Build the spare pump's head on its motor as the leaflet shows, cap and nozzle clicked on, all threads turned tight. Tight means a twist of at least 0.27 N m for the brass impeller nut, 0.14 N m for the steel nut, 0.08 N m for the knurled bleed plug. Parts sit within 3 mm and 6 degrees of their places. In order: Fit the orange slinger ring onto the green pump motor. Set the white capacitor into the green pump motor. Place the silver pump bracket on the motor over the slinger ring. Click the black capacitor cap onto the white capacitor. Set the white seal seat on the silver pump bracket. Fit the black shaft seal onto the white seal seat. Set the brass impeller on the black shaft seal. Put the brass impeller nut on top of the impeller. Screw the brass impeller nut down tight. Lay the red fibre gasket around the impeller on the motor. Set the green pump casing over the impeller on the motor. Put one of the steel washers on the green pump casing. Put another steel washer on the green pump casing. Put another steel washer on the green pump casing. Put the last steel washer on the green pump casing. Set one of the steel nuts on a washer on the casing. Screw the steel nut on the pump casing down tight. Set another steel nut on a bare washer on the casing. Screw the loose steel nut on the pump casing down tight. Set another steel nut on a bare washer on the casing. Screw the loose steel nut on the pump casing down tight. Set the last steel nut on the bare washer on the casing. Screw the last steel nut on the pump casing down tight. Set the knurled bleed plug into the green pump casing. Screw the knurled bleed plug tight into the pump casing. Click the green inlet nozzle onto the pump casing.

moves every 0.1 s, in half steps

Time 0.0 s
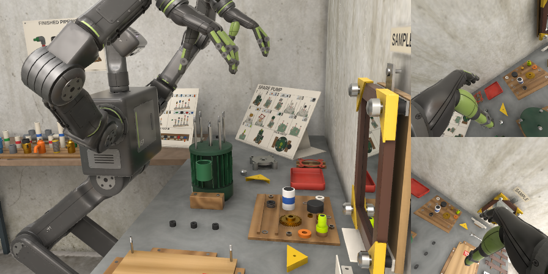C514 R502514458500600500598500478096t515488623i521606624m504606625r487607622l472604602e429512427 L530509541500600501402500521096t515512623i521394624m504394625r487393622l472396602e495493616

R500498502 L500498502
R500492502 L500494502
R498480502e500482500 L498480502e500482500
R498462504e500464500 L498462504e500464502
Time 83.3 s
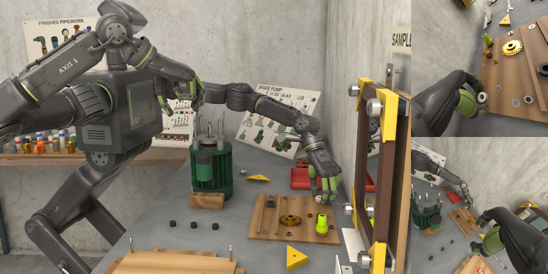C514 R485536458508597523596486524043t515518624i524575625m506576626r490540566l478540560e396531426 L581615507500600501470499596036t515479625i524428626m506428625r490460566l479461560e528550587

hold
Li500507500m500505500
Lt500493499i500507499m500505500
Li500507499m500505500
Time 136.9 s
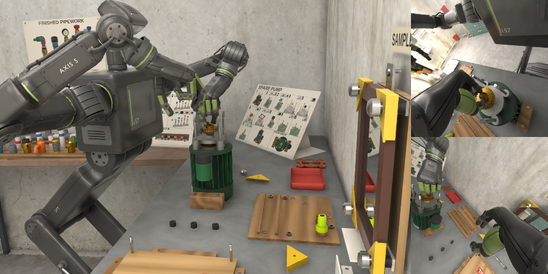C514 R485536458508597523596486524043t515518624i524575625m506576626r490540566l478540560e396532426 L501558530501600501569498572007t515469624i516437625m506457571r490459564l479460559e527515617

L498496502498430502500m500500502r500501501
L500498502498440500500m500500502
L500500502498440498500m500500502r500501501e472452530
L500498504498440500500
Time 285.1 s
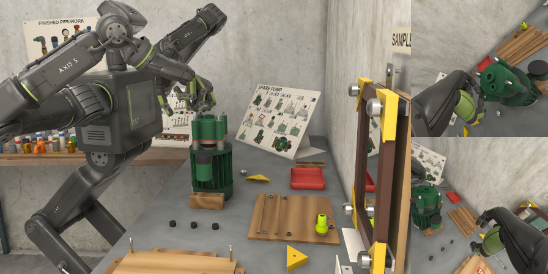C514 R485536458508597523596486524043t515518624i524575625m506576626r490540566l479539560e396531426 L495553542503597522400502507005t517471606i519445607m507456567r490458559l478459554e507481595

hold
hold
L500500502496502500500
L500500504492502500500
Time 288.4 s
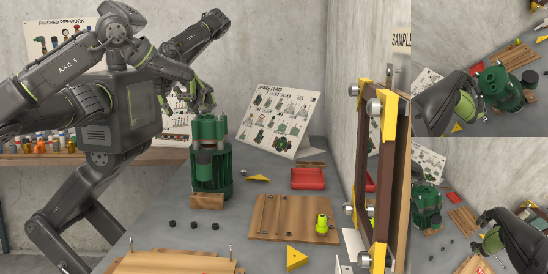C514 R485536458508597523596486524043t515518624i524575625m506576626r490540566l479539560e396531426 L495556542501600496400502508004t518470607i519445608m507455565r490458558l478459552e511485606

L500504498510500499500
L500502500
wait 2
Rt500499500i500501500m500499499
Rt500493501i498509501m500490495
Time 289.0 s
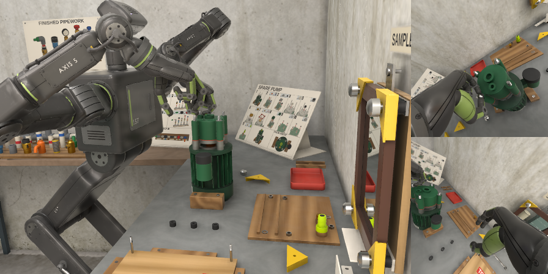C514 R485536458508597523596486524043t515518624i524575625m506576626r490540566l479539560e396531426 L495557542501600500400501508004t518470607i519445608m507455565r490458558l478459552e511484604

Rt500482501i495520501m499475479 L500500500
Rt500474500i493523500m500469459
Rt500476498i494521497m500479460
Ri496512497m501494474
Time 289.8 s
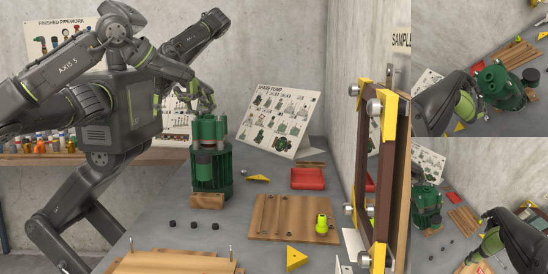C514 R485536458509597523596486524072t515488623i515605624m506543575r490540566l479539560e396531426 L495557542501600500400501508004t518470607i519445608m507455565r490458558l478459552e511484604

R518512507498502500500t500516500i499483498 Lt501500500i500501500
R537526512498502502500t500515498i500484496 L502492502t500502500i500498500
R557542517496502502500t500510493i501486486 L502476502t500505502i500496500
R573554520494504502500t501512485i502488485 L509454514498504500500t500504500
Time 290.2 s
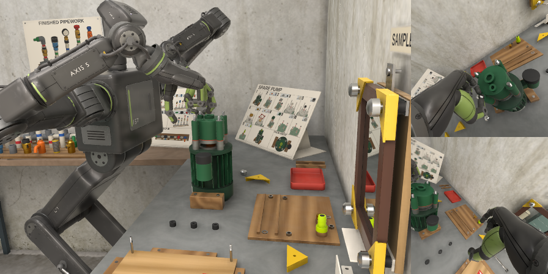C514 R493542460508597521597487523043t515506622i515585619m506543574r490540566l479539560e400530425 L495555542501600500400501508007t518472607i519443608m507455565r490458558l478459552e510484605

R583562523494506502500t501510485i501489488 L522432531496514498500t500500499i499493500m500501503r500500502l500501502
R588566527494506502500t501511489i501490495 L535416548494524496500t500496499m500501505r500501505l500501504
R590566527494506502500t501511495i501490499 L543410562492534496500t500496499m499500506r500501504e492538643
R590566525492506500500t501510499i501495500 L550420571490540497500m499500506r500500503l500500503e488566655
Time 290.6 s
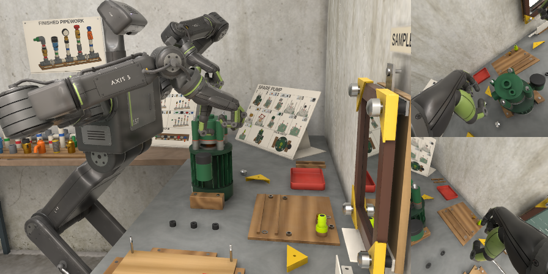C514 R511556464506598517598491519022t516520607i517571608m506543574r490540566l479539560e416527424 L502538550502600495403503524009t518471607i518437608m507456569r490459562l478460556e509488629

R589568523492508500500t501508499i501495500 L559438583488546497500r500500502e483600659
R589568523492508502500t499499499i500497499 L567464590486550497500m500500502r500500502l500500502e470626652
R589568523492508502500t500497500i500498500 L571488596486550497500m500500501r500500502
R589568523492508502500t500500501i500499500 L574510600488548497500m500500501r500500502
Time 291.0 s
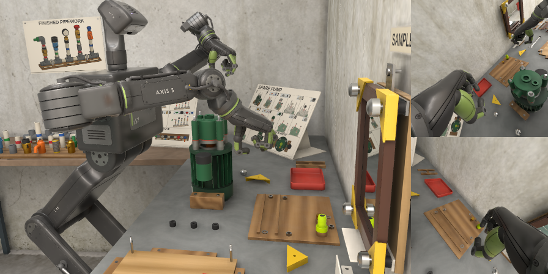C514 R530571468504599511599494515016t517524606i517566607m506543574r490540566l479539560e435527427 L516530568500599485417508555008t518470606i518436608m506456573r490459564l478460558e503513661

R589570523492508502500t501502500 L574520600488544499500
R591568521492508502500t501504500 L569522594490538501500r500501501l501501501
R589568521494506502500t500505498i501494498m500500499r500500499l500501499 L563522587492532500500r500501501
R589568519494506502500t500502500i500499500m500500501r500501500l500501500 L552518569494526498500
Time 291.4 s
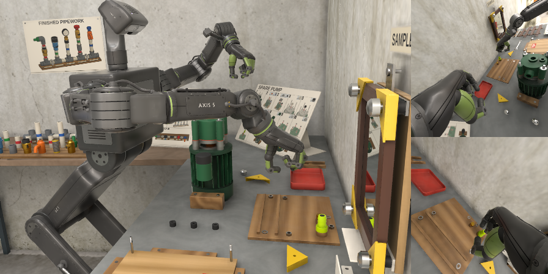C514 R550587473501600505599498511012t518527606i518565607m506543574r490540566l479539560e456531436 L531535588493597478436513576008t518470606i518436608m506457574r490460566l478460559e490531675

R589570519492508502500t500503499i500496499m500500499r500500499l500500499 L535512548496518498500
R587568519494508502500t500499501i499503501m500501501r500500501l500500501 L517504525l500500501
R583566519494506500500 L504500508
R573560516494504500500
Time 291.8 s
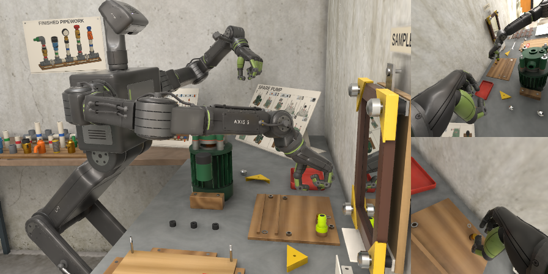C514 R568602477499600501600501507011t517529606i517565607m506544574r490540566l479539560e473540451 L537537595491597476443515581008t518470606i518436608m506457574r490460566l478461560e488533676

R559554511496504500500
R538546506
R518538501
R506524498
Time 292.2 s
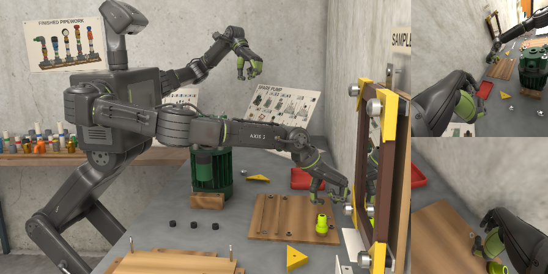C514 R578613479498600499600502505012t517528607i517566608m506544574r490540566l479539560e481548463 L537537595492597477443514581008t518470606i518436608m506457574r490460566l478461560e488533676

hold
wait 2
L498498500
hold
hold
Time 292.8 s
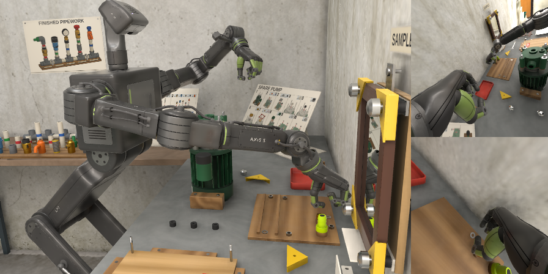C514 R578614479499600499600501505012t517528607i517566608m506544574r490540566l479539560e482549463 L537537595492597477443514581008t518470606i518436608m506457574r490460566l478461560e488533676

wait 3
R496498498 L494496496
hold
L496496496500502500500
hold
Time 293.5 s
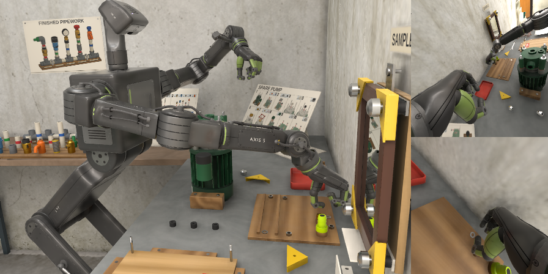C514 R578614479499600499600501505012t517528607i517566608m506544574r490540566l479539560e481549463 L536536595491597477443514581008t518470606i518436608m506457574r490460566l478461560e488533676

hold
R498506498
R498518498e502504508
R496526498
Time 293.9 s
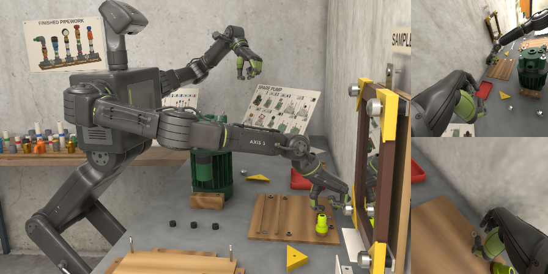C514 R578617479499600499600501505012t517528607i517566608m506544574r490540566l479539560e482549464 L536537595491597477443514581008t518470606i518436608m506457574r490460566l478461560e488533676

R498526498
R498526500
R498520500
hold
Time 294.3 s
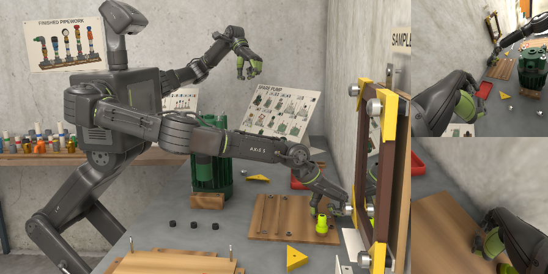C514 R578622479499600499600501505012t517528606i517566607m506544574r490540566l479539560e482552466 L537536595491597477443514581008t518470606i518436608m506457574r490460566l478461560e488533676

hold
Rt500505500i500496501
hold
Ri500495500
R496502498t500502500i500495500
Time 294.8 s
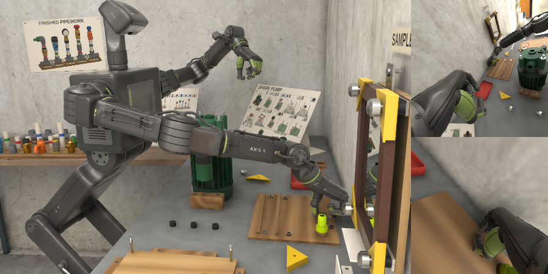C514 R578622479499600499600501505006t517532606i518563608m506544574r490540566l479539560e482552466 L537536595491597477443514581008t518470606i518436608m506457574r490460566l478461560e488533676

Rt500501500i500495500
Rt500501500i500495500
Rt500502500i500495500
Rt500503500
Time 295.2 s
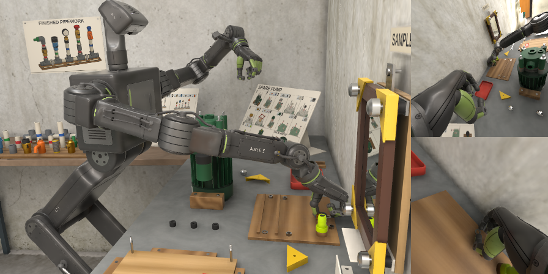C514 R578622479499600499600501505003t517533607i518558608m506544574r490540566l479539560e482552465 L536536595491597477443514581008t518470606i518436608m506457574r490460566l478461560e488533676

Rt500501499i500499499r500500499l500500499
Rt501503498i501497498m500500497r500500497l500500497
Rl501500497
Rt501504498i501495498m500500497r500500497
Rt500504498m500500497r500500497l501501498
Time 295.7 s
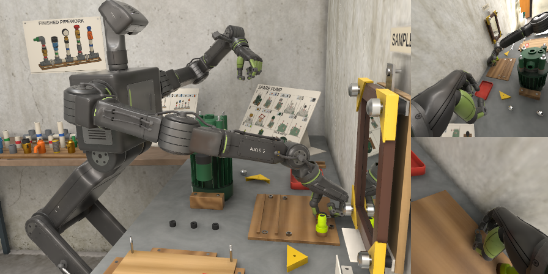C514 R578622479499600499600501505003t518534606i519558607m506544571r490540563l479539557e482552466 L537536595491597477443514581008t518470606i518436608m506457574r490460566l478461560e488533676

hold
Rm500500497r500500497l500500498
R496500500m500500497r500500497l500500498
R496494500
R496484498m500500497r500501498l500501498
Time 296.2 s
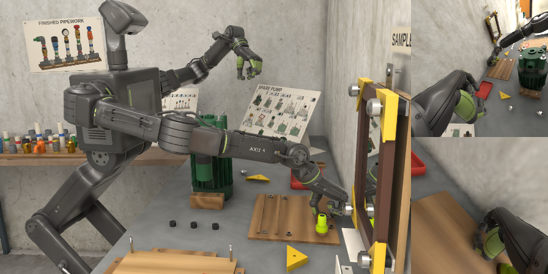C514 R578621479499600499600501505003t518533606i519558608m506544567r490540559l479540554e482552465 L537536595491597477443514581008t518470606i518436608m506457574r490460566l478461560e488533676

R498472498
R496460500t500503498i500496498
R485440511498502500500t500502499i500497499r499501500
R471418524496502500500m500500502r499501501l500500501
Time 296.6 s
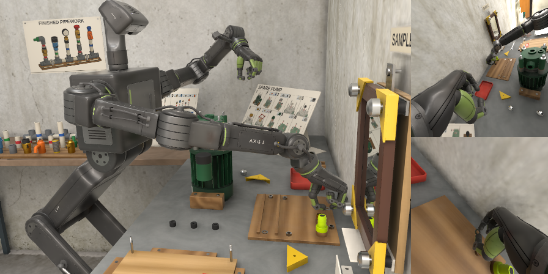C514 R577614480499600498600501504003t518533606i518558608m506544565r490541558l479541553e481547462 L537536595491597477443514581008t518470606i518436608m506457574r490460566l478461560e488533676

R454402537496502500500e480424459
R442398545494504500500r500500501e478416467
R439396549494504500500m500500501r500500501l501499501e479422477
R437396550492504500500t500503499i501496498e479424487
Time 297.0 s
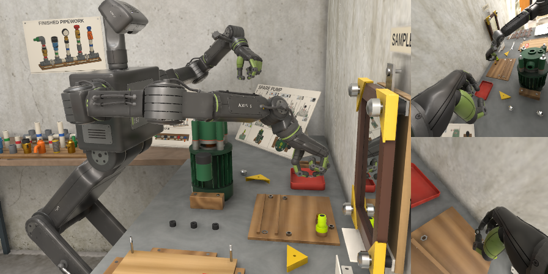C514 R566592489500600494600500502003t518533606i518558608m506544567r490541560l478541554e476530454 L536536595491597477443514581008t518470606i518436608m506457574r490460566l478461560e488533676

R437396550492506502500t500504499r500501499l501500500
R439392549492506502500t500504498i501495498m500500499l500501499
R437396552492506502500m500501498r500501498l500501498
R437396552492506500500e487426521
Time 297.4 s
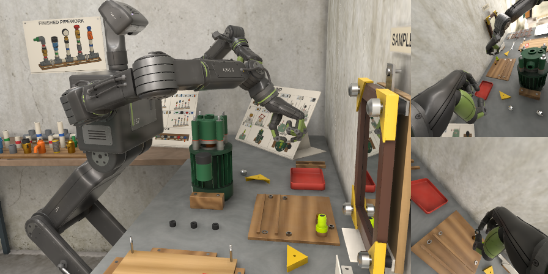C514 R555573498499599489600501497003t518533607i519558608m506544567r490542559l479541554e472515454 L537536595491597477443514581008t518470606i518436608m506457574r490460566l478461560e488533676

R431404558490506501500t500505498
R421414564490506503500
R412438571490506503500
R406458577492506502500e494444544
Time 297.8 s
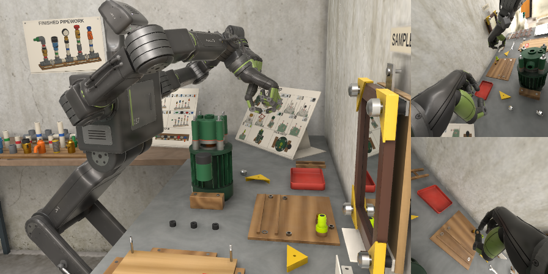C514 R538552512499598481600500492003t517533607i518558608m506545565r490542558l478541553e469501460 L536536595491597477443514581008t518470606i518436608m506457574r490460566l478461560e488533676

R400478582492504502500e499448552
R400494582492504502500e503456558
R410502573494504502500e507466558
R427506558496504502500e509476552
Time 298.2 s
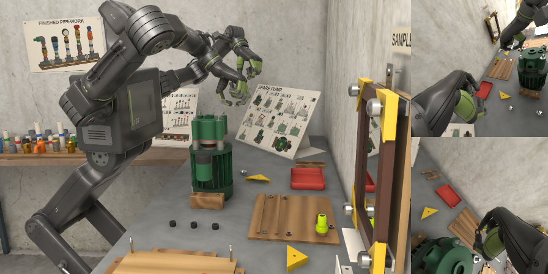C514 R519550529498597475599499489003t517533607i518558608m506545565r490542558l478541553e469491471 L536536595491597477443514581008t518470606i518436608m506457574r490460566l478461560e488533676

R454514537e510488536
R477520515
R492514502t501504498
R498504500500500502500t500503499i500497498
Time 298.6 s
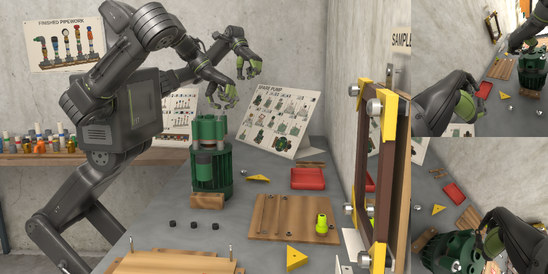C514 R512553534497597475599500488003t518533607i518558608m506545565r490542558l478541553e471490476 L536536595491597477443514581008t518470606i518436608m506457574r490460566l478461560e488533676

Rm500499501r500500501l500499501
R498498500m500499502r500499502
Rl501499502
hold
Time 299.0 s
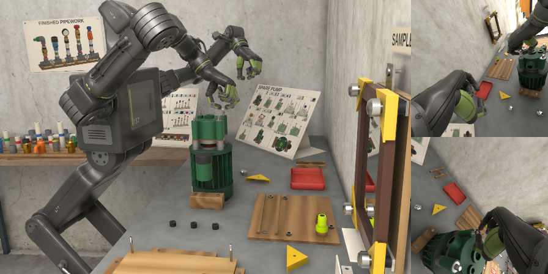C514 R512553535496597474599500487003t517533607i518558608m506544567r490541560l479540554e471490476 L536536595491597477443514581008t518470606i518436608m506457574r490460566l478461560e488533676

hold
R498500500
R498502502
R498502502
R498502500
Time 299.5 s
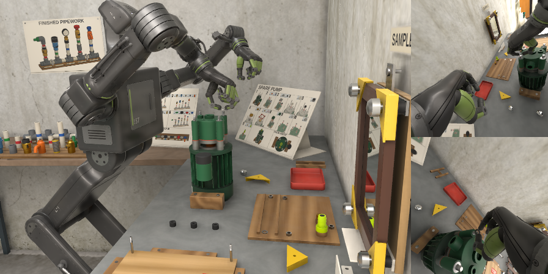C514 R512553535496597474599500488003t517533607i518558608m506544567r490541560l479540555e471490477 L536536595491597477443514581008t518470606i518436608m506457574r490460566l478461560e488533676

hold
hold
hold
R500500498502500500500
hold
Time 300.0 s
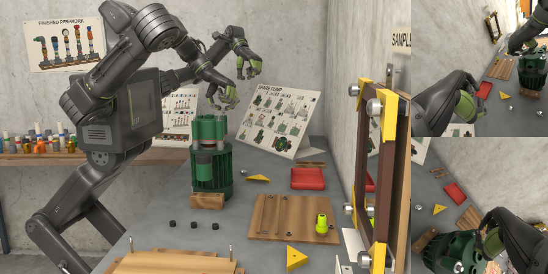C514 R512554535496597475599500488003t517533607i518558608m506544567r490541560l479540555e472491477 L536536595491597477443514581008t518470606i518436608m506457574r490460566l478461560e488533676

R500500496
R498500496
hold
hold
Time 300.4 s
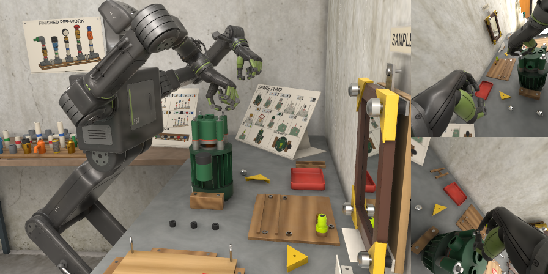C514 R513554535496597475599500487003t517533607i518558608m506544567r490541560l479540555e472491476 L536536595491597477443514581008t518470606i518436608m506457574r490460566l478461560e488533676

hold
R498498498
R498498496
hold
R498500496
R498500496
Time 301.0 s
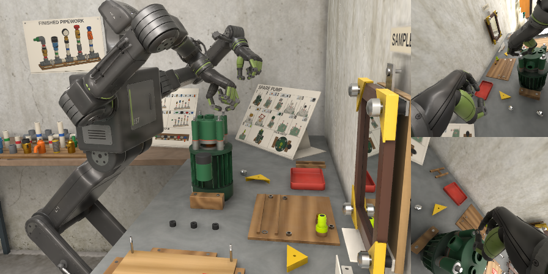C514 R513554534496597475599500488003t517533607i518558608m506544567r490541560l479540555e471491476 L536536595491597477443514581008t518470606i518436608m506457574r490460566l478461560e488533676

hold
R498500496502500500500
R498500498506500500500
hold
